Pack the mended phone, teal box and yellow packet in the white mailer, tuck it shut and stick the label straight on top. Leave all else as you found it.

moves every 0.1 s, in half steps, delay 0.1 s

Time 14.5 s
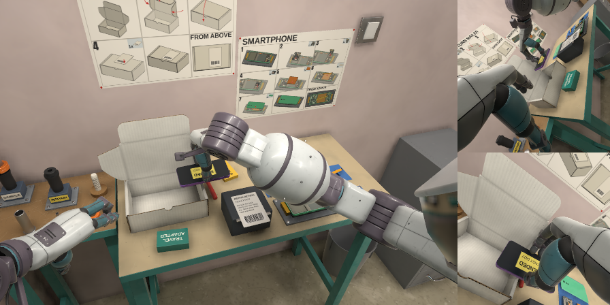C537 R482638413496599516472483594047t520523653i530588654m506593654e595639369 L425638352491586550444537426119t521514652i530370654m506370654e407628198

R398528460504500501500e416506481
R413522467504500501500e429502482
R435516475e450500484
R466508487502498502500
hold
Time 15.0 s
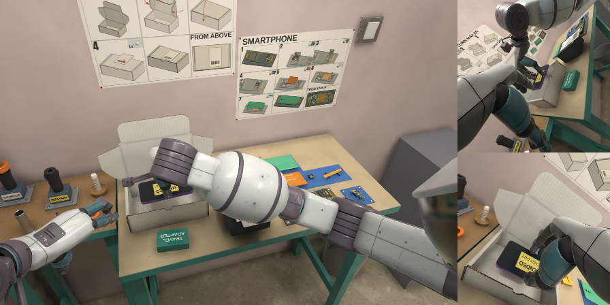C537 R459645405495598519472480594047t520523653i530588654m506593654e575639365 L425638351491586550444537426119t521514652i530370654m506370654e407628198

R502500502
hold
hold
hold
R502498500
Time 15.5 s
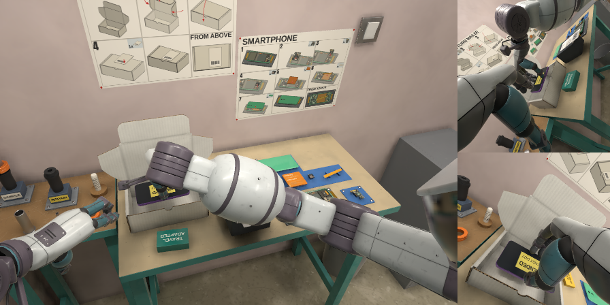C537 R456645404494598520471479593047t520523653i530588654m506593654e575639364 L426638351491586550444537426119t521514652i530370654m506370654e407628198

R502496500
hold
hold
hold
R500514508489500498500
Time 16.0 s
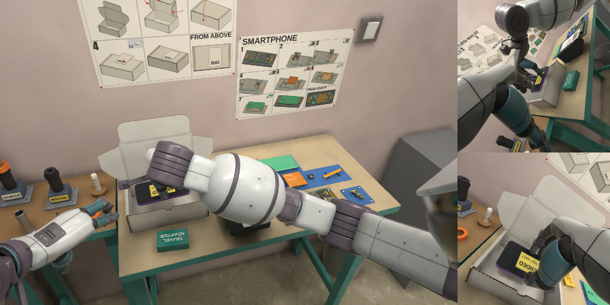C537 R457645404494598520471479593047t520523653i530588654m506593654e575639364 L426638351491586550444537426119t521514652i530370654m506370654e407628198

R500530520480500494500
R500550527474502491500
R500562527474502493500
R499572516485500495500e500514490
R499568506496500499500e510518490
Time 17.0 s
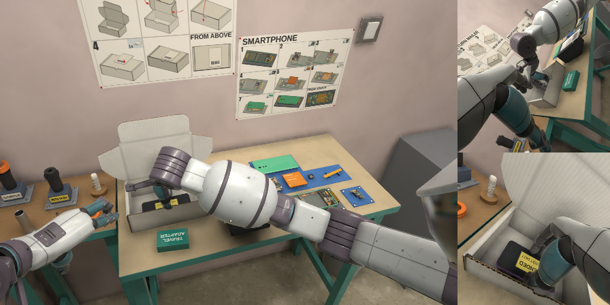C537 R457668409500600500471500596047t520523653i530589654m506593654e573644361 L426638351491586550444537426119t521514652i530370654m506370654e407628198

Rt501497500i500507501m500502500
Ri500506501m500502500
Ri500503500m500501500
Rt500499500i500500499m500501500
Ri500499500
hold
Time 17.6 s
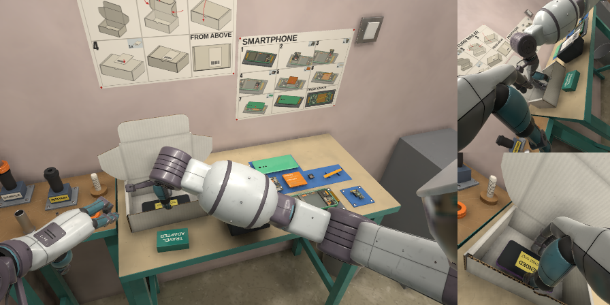C537 R457668409500600501471499596054t521521653i530596654m506595654e573644361 L426638351491586550444537426119t521514652i530370654m506370654e407628198

hold
R500484500
R500464498
R501432496502500500500
R504410491508498498500t500499500i500502500m500502500e493466524
R512410481515490495500t500495500i500505500m500505500e506464529
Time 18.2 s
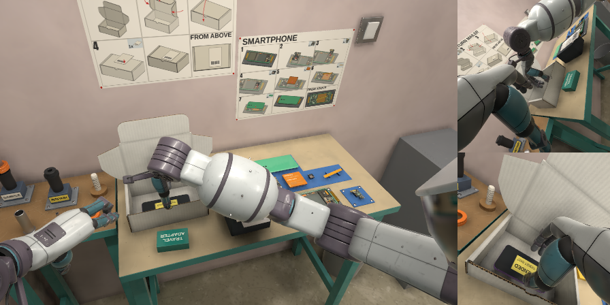C537 R457657408500600502471498596054t521520653i530595655m506595654e572641362 L425638352491586550444537426119t521514652i530370654m506370654e407628198

R524428477520480488500t500492500i500509500m500508500e523468530
R538450486510462479500t500492500i500508500m500508500e540466534
R549468500499448474500m500505500e551462540
R557480508492440471500e559462539
R559484510490438471500e560462534
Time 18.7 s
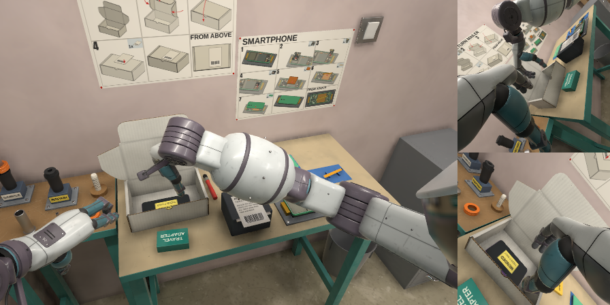C537 R466642405513598514442496581072t521512653i530604655m506605654e580632371 L426638351491586550444538426119t521514652i530370654m506370654e407628198

R560486512493436477500e567466529
R563492515496436482500
R568496520498434490500
R569500524499434496500 L505500503500502502500t500499500i500501500m500502500
R571506528503434503500 L521508512499510506500t500496501i500505501m500505500
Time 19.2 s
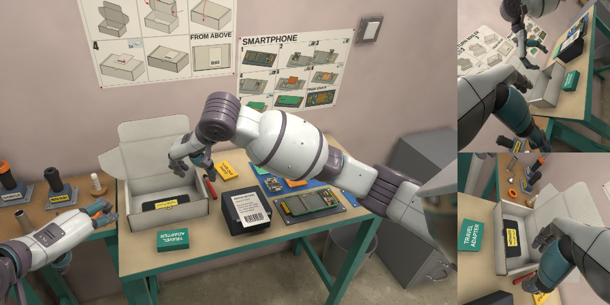C537 R481639409521595521409511540072t521512653i530605655m506605654e599624378 L425638351491586550444538426119t521514652i530370654m506370654e408628198

R570508532504434507500 L539516522498518511500i500505501
R565514535506444509500 L556522531499526515500t500494501i500507501m500505500
R555520537508454510500 L565524537500530518500t500494501m500505500e461460555
R547526539511462512500 L565526537498532519500t500492502i500504501m500502500
R544528544513470514500 L563526536498532519500t500499500i500499500m500501500e491522573
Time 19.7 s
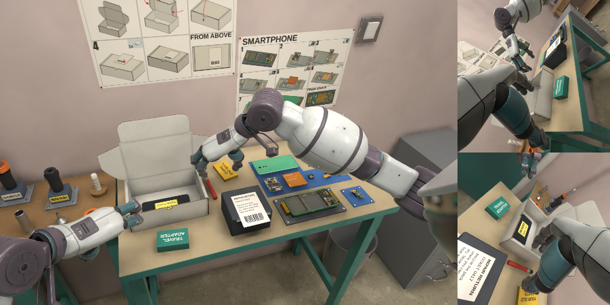C537 R499642418498594535402505483073t521512653i530605655m506605654e623625376 L439643359491585552425528440107t522506653i530379655m506377654e401622207

R540534545515474515500 L565526535499532516500t500497500i500501500m500502500e523578581
R538542553520478518500 L574528540500534518500t500488501i500508501m500505500e530582592
R539552567527482523500 L581530546499538523500t500502499i500498499m500501500e522558606
R536556564527488523500 L575528543498536521500t500504499i500498499
R530546553523492520500 L560522534497528517500
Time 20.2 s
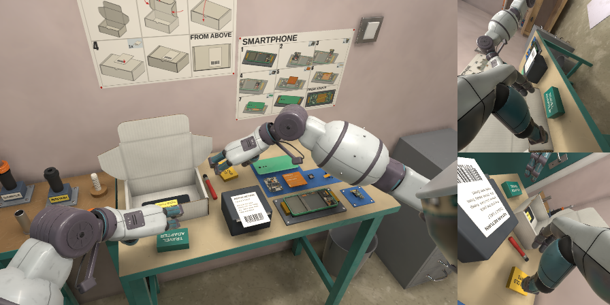C537 R508653433475583550408495462073t521512653i530605655m506605654e638632369 L458650370492584554406511468098t522500654i530382655m506380654e404635230

R514526530515494511500 L537514519498516509500
R506510511507498505500 L513504505500506502500
hold
hold
L504516507
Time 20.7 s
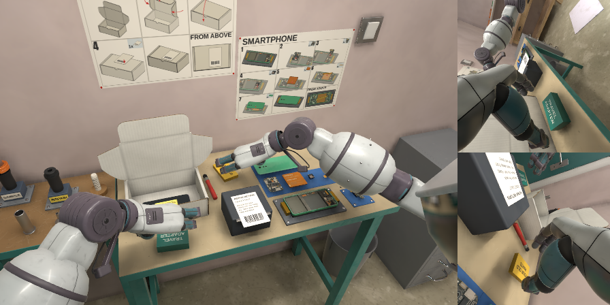C537 R511658439467576556409491458073t521512653i530605655m506605654e643636364 L465653373493584554403506478105t522505653i530379654m506379654e406639242

L505536515
L506548517
L505550515
L504544511
L502536508
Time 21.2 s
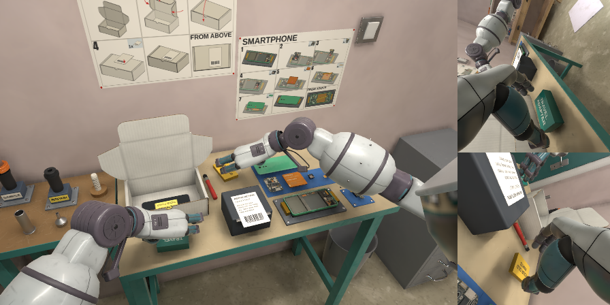C537 R511658439467576556409491458073t521512653i530605655m506605654e643636364 L466663377493584554403506478105t522505653i530379654m506379654e409643243

L501530504
L499528504
L498516502
hold
L500500500
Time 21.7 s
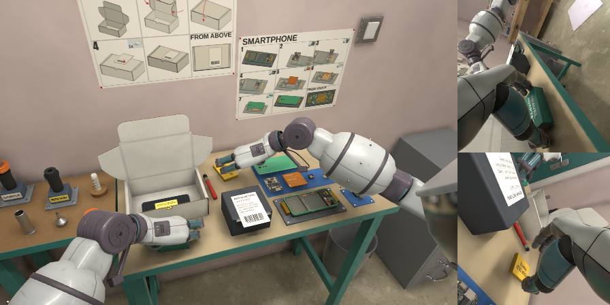C537 R511658439467576556409491458073t521512653i530605655m506605654e643636364 L466670378493584554403506478105t522505653i530379654m506379654e411646242

L500500500t500498500i500502500m500502500
Lt500494500i500506500m500505500
Lt500491500i500509500m500509500
Lt500489500i500510500m500511500
Lt500489500i500505500m500511500
Lt500495500i500505500m500505500
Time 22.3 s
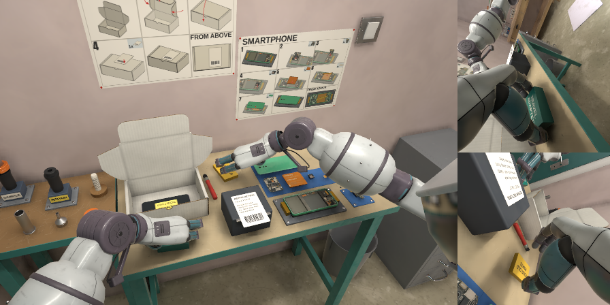C537 R511658439467576556409491458073t521512653i530605655m506605654e643636364 L466670378493584554403506478085t522495653i530390655m506389654e411646242

Lt500499500i500501500m500501500
Lt500488500i500508500m500504499
Lt501474499i500516500m500508499
Lt502465497i500521499m500512499
hold
Lt502465496i499522498m500514499
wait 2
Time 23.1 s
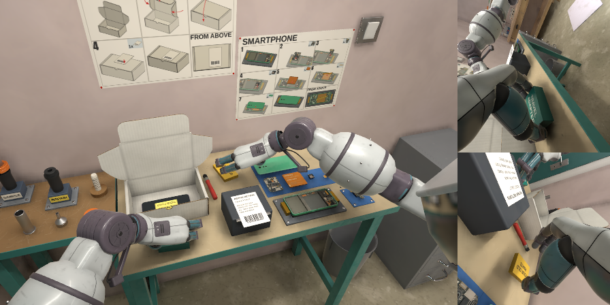C537 R511658439467576556409491458073t521512653i530605655m506605654e643636364 L466670378493584554403506478078t522491653i530394655m506391654e411646242

L500488500t502467496i500521498m500513498
L500474500
L500450500500498500500t501469497i500519499m501512499
L498432502t501470497m501511499
L497416513500498500500t501471497i500518499
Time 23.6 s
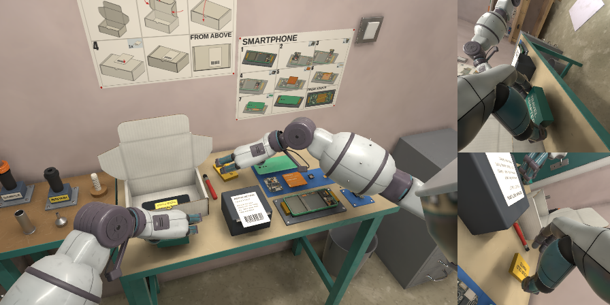C537 R511658439467576556409491458073t521512653i530605655m506605654e643636364 L466662378492584554403506477078t522491654i530394655m506392654e409644243

L492416530500496500500
L485436556500492500500
L476462581500490498500
L471482596500490498500
L470494600500492500500t500472497i499517499
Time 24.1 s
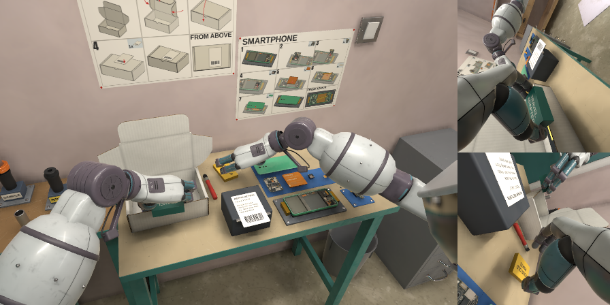C537 R511658439467576556409492459073t521512653i530605655m506605654e643636364 L462646392490584553404506471079t522491654i530394655m506391654e408640258

L475498585500492502500
L481498563502492502500e521506551
Re503494503 L491500533
L498502509
hold
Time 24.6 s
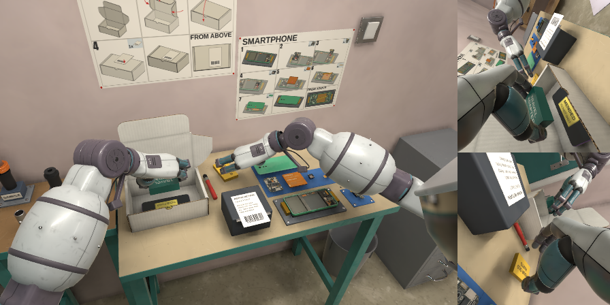C537 R511658439467576556409492459073t521512653i530605655m506605654e644636364 L457645409486584553406506466079t522491653i530394655m506391654e414641275

hold
hold
hold
L501514506500498500500
L502532512
L505550515
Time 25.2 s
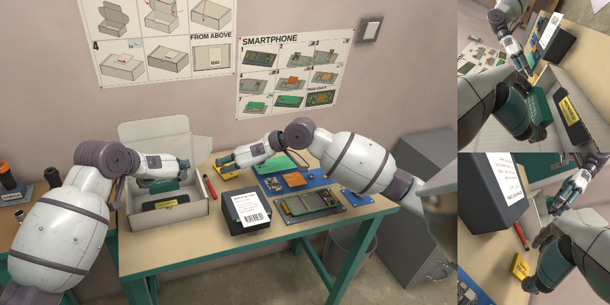C537 R511658439467576556409491458073t521512653i530605655m506605654e644635365 L457646410486584553406506466079t522491653i530394655m506391654e414641274

L503560514500498500500
L502566508
L501560504
L500546500
L500528500t500479499i500513500m500508500
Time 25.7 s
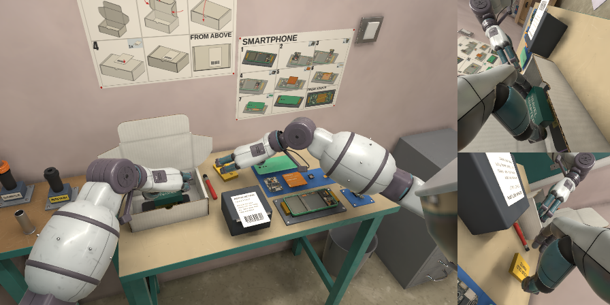C537 R511658439467576556409491458073t521512653i530605655m506605654e644635365 L458662412485584552407506464079t522491653i530394655m506391654e418647273

L502514498t500493500i500504500m500503500
Lt500501500i500499500m500499500
L500500500
Li500499500m500499500
Lt500499500
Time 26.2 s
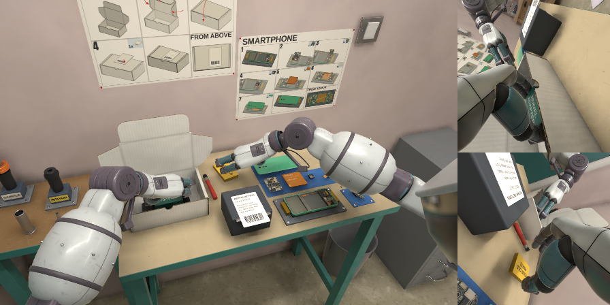C537 R511658439467576556409491458073t521512653i530605655m506605654e644635365 L458666412485584553407506464083t522494653i530392655m506390655e419648272

Lt500502500i500497500m500497500
Lt500505500i500494500m500495500
Li500494500
Lt500503500i500497500m500498500
Lt499500500m500501500
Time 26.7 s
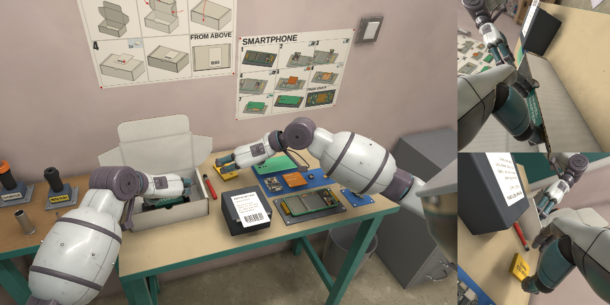C537 R511658439467576556409491458073t521512653i530605655m506605654e644635365 L458666412485584553407506464092t522498653i530386655m506385655e419648272

Lt500499500i500501500
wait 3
R493510508 L500480500
R485522515 L500456500
R480534521 L501424496
R479538525 L504398489498498498500t500499500i500502500m500501500
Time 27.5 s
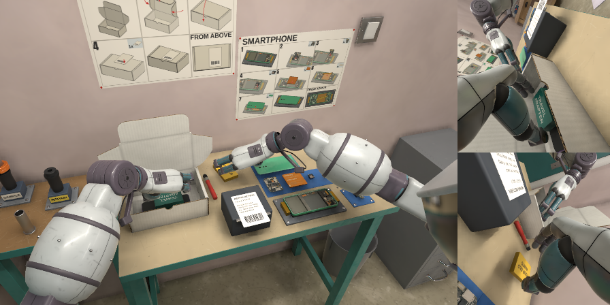C537 R509661441467576555410491458073t521512653i530605655m506605654e642636365 L458660412485584553407506464091t522498653i530386655m506386655e418646273

R480534523 L505378485494486489500t500495500i500505500m500505500
R486526519 L506374480491470477500t500492500i500508500m500508500
R489524517 L506376480488458472500t500490500i500510500m500511500
R491520514t500503500i500499500m500498500 L505382485486450470500t500489500i500511500m500511500
R494514509t500507500i500495500m500495500 L502394498486444472500t500490500i500511500m500511500e506478546
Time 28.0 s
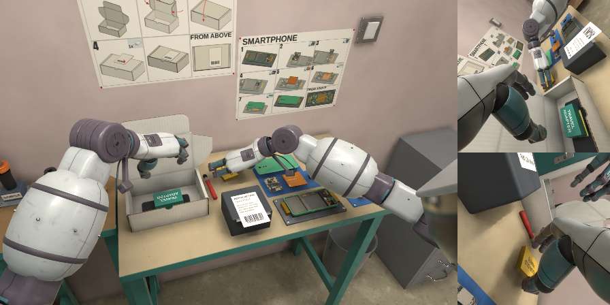C537 R505669447467576555410491458073t521512653i530605655m506605654e634639366 L459627407487590543420516442073t522489653i530396655m506395655e413638278

Rt500510500i500492500m500491500 L499406506487438478500t500490500i500511500m500511500e512478557
Rt500511500i500489500m500490500 L499418515488434484500t500491500i500511500m500511500
Rt500509500i500489500m500490500 L499424523487432488500t499491500i500511500m500511500
Rt501506499i500495499m500498499 L496434529488432490500t499491500i500512500m500511500
Rt501517497i500490498m500496499 L492440539492432491500t500490500i500505500m500506500
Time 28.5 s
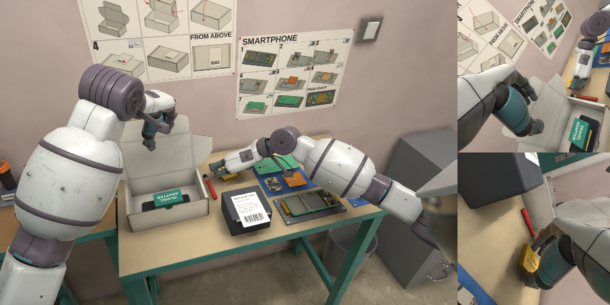C537 R504670447467576556409492458050t521523653i530594655m506592655e633639366 L458604410485596523470517406042t521475653i530413655m506412655e416630295

Rt503529493i500483496m500494498 L487456556499434496500t500490500i500505500m500506500
Rt503530493i500480496m500492498 L482470569506436501500t500498499i500503499m500503499
Rt503530492i499475495m500491498 L483490573511448504500t501489497i500511498m500507498
Rt504527493 L486504566514462507500t500499500i500502500m500502500
Rt504523495i499477496m500497500 L490508541510480508500t500496500i500501500m500501500
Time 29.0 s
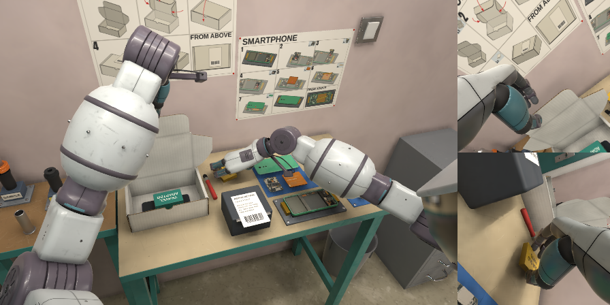C537 R504670447467576556409491459040t519529652i530596655m506584652e633639366 L454596425478597515524520405020t522463652i530424654m506422654e426621315

Rt505518497i499480497m500501501 L495504515505494505500t501487497i500506498m500504499
Rt505513498i499483498m500504502 Lt500501500i500498500m500499500
Rt504508498i499487498m500505501 L500504500t500503501i500497501
Rt503506499i499489498m500505501 Lt499508502
Rt502504500i500491499m500504501
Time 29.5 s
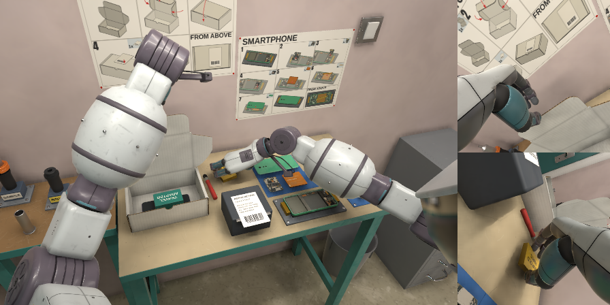C537 R504670447467576556409491458044t521527653i530595655m506586653e633639366 L453596429475595517529524407020t522462653i530422654m506422654e428621317

hold
Rt502511499i500489499m501500500
R503494497t502514497i500488498m500498499
R509486492m500497499
R517470482t501512498i499489498m500498500
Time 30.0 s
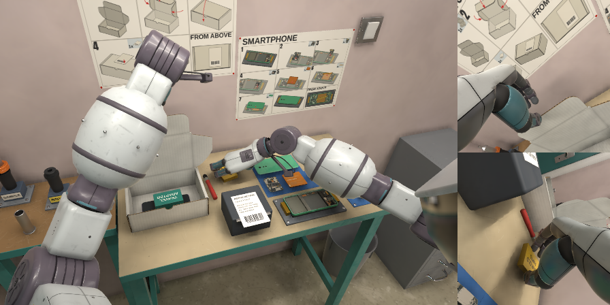C537 R504669447467576556409492458045t522525653i530594655m506588653e633639366 L453597429475595517529524407022t521463653i530421655m506421654e428621317

R528452469
R534440456500502500500i499487498
R530436447i500489498
R515438435498504500500
R496440421498506500500t502510499i500490499m500501500
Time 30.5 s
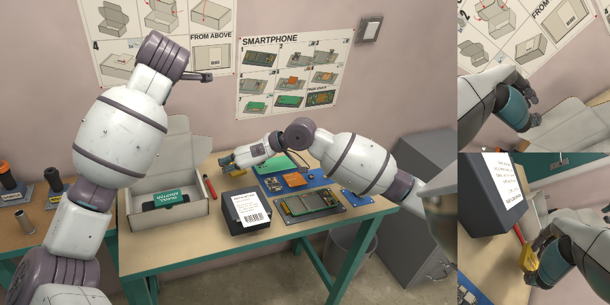C537 R512655436468576556409492460044t521525653i530594655m506586654e644636364 L453596429475595517529524407022t521463653i530421655m506421654e428621317

R471446414500508500500
R452454416500510498500
R429466427500510498500t501509499
R412478441500510500500t501508499i500491499m500501500
R398490452500508500500t501507499i500492499
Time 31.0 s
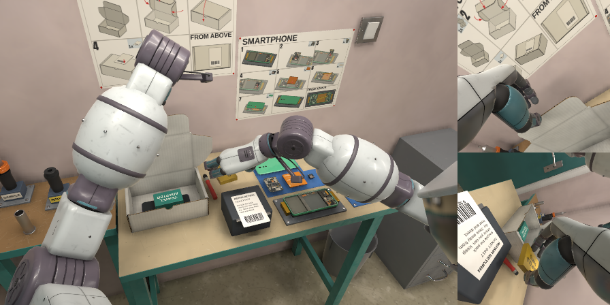C537 R500643415473576559406492468045t522525654i530594655m506587654e641637365 L453596429475595517529524407022t521463653i530421655m506421654e428621317

R388498463500508500500t501507499
R384504472500508500500
R381508478500508500500
R392508484500506502500t501508499i499491499
R414510490502504502500
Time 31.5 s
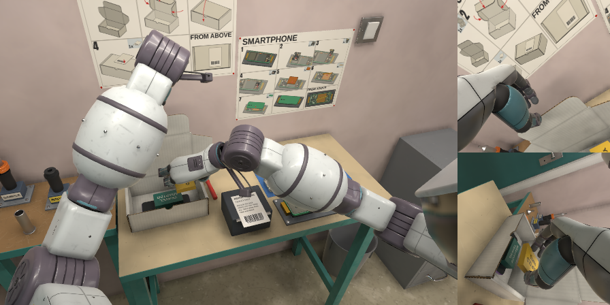C537 R473643408478577560404492475046t521525654i530594655m506588654e612642367 L453596429475595517529524407022t521463653i530421655m506421654e428621317

R446508495
R477502499
R497500503500500500500
R502500502
hold
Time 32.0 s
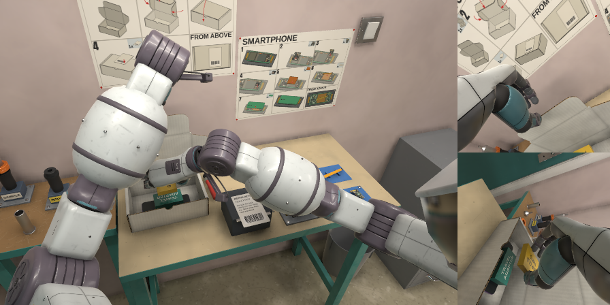C537 R460644406479576561403492477046t521525654i530594655m506588654e599643367 L453596429475595517529524407022t521463653i530421655m506421654e428621317

R498510500t501507499i500493499
R492526502500502502500
R488546502
R488562502500502500500
R493560504
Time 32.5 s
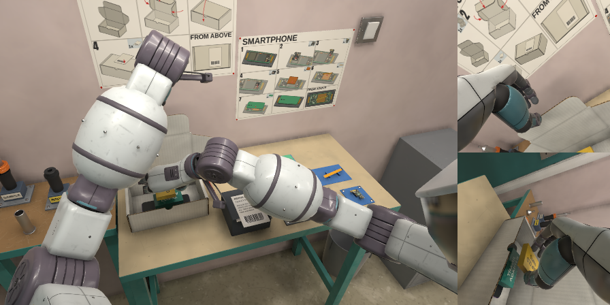C537 R458650406479576561403491478046t521524654i530594655m506588654e599645365 L453597429475595517529524407022t521463653i530421655m506421654e428621317

R496546501
R500526500t501504499i500496499
Rt499500500i500499500
Rt500499500i500501500m500501500
hold
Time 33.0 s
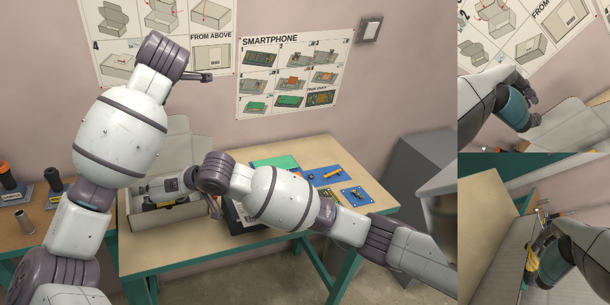C537 R457660407480576561403491478048t521523653i530595655m506588654e599649361 L453596429475595517529524407022t521463653i530421655m506421654e428621317

Rt500499500i500501500m500502500
Ri500501500m500502500
Rt500495500i500505500m500506500
Rt500494500i500506500m500508501
Ri500503500m500507501
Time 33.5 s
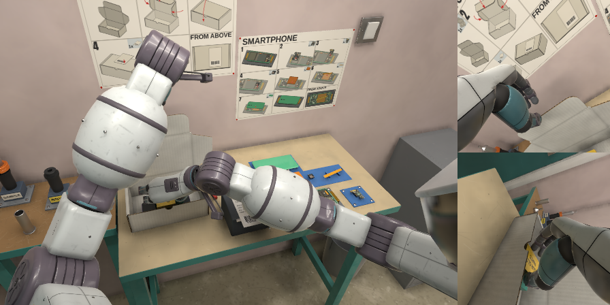C537 R457660407480576561403491478052t521522654i530597655m506591654e599649362 L453596429475595517529524407022t521463653i530421655m506421654e428621317

Rt500498500i500500499
Ri500498500m500502500
hold
Ri500499500
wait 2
R500482500
R502460500t500499500i500502500m500502500
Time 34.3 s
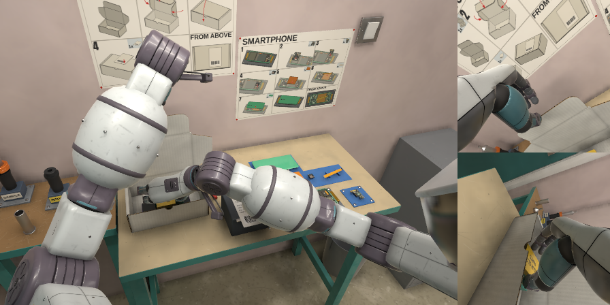C537 R458660407480576561403491478061t521517654i530599655m506599655e599649362 L453596429475595517529524407022t521463653i530421655m506421654e428621317

R511434496500496500500t500498500i500503500m500503500
R529422492500492500500
R571438505501480504500i500501500
R609468524499468504500
R626480543497460507500
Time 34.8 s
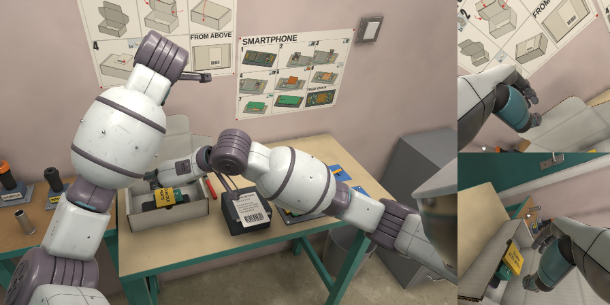C537 R467644407472576559406490468065t521515654i530601655m506601654e606643367 L453597428475595517529524407022t521463653i530421655m506421654e428621317

R617476551497456507500 L502502502
R599470561497454507500 L493514497
R578464569497454507500 L484526493
R565456586497450507500 L485532495
R556448601497444507500 L494534499
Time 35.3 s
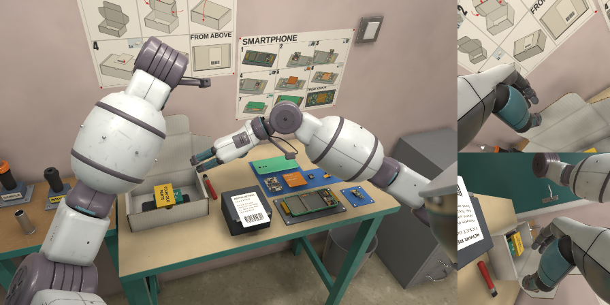C537 R493636421447574542427485433066t521515654i530601655m506601654e634630371 L452600428475595517529524407022t521463653i530421655m506421654e428623315

R545448597498450509500 L500534502
R535458578499460506500 L500532502i500501500
R520474547500476502500 L500524498t500496500i500504500m500504500
R506486517500490500500 Li500505500
Lt500496500i500505500m500505500
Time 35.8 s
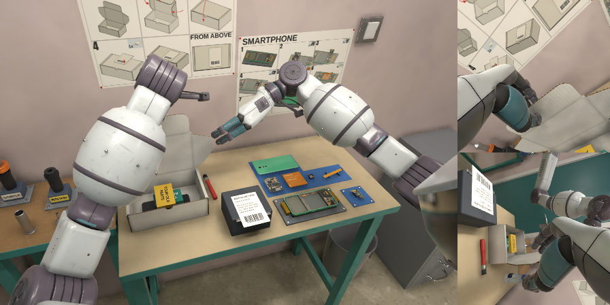C537 R502626440431570519456481412066t521515654i530601655m506601654e622620379 L451608428475595517529524407019t522462653i530423655m506423654e428627312

Lt500496500i500505500m500505500
L500500502i500505500m500505500
R500502502 Lt500497500i500505500m500505500
Lt500497500i500506500m500505500
Lt500496500i500506500m500505500
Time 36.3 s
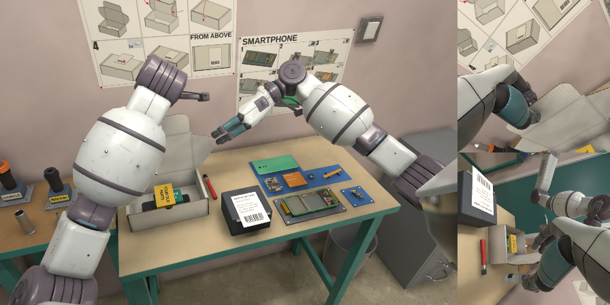C537 R502626440432571519456481412066t521515654i530601655m506601654e621619380 L451607428475595517529524407006t522457653i530431655m506430654e428628312

Lm500505500
Lt500499500i500502499m500501500
Lt501487495i500509496m500504497
Lt502475490i499516493m501507496
Lt504469486i499520490m501510494
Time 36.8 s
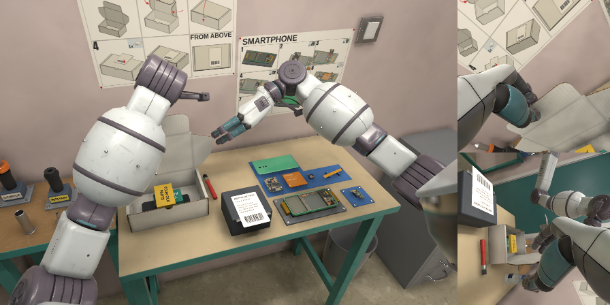C537 R502626440432571519456481412066t521515654i530601655m506601654e621619380 L451608428475595517529524407000t522454653i530435654m506434654e428628312

Li499519491
L504500489511500504500i500520491
L507502476526500509500e479530451
L509510467537500512500t505471488
L509514467546500513500
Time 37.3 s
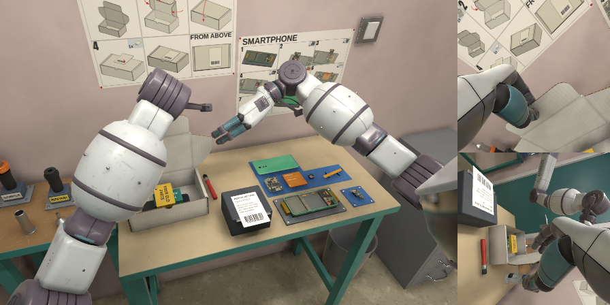C537 R502626440432571519456481412066t521515654i530601655m506601654e621619380 L452608426471591528528537411000t520452652i525436654m506434654e426631307

L510524471552500515500
L509534476559500518500
L508544480559500520500e507580390
L505554485557500519500e521578397
L503560495553500517500e539578412
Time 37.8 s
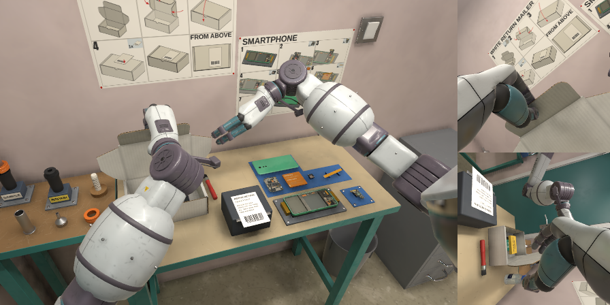C537 R502626439432571519456481412066t521515654i530601655m506601654e621619380 L454611419459561568519579442000t519451652i525434654m506433654e424649282

L500560502548500516500e552574430
L499554506544500515500e558566447
L498552509542500514500e558554463
L498548511537500512500e547540480
L498542511531500510500e531524493
